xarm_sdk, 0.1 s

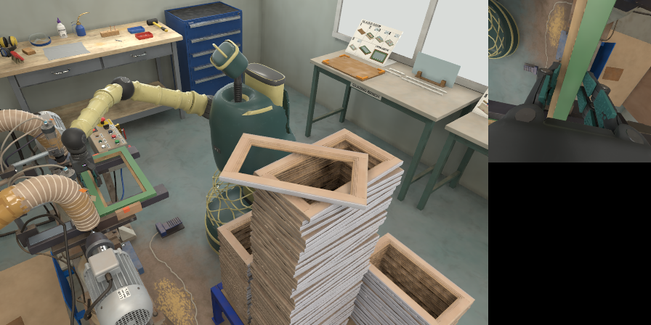R 866 17 171, 0 -1 -100, 100 -9 0, 42. Base. Camera 1043 1283 1153, -49 -61 -62, -78 63 0
arm.set_servo_cartesian([866.3, 16.7, 171.2, 180.0, 0.3, 84.9])
arm.set_gripper_position(316)
base.move(0.0, 0.0, 0.0)

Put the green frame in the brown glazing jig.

arm.set_servo_cartesian([866.6, 16.5, 171.0, 179.9, 0.3, 84.9])
arm.set_gripper_position(12)
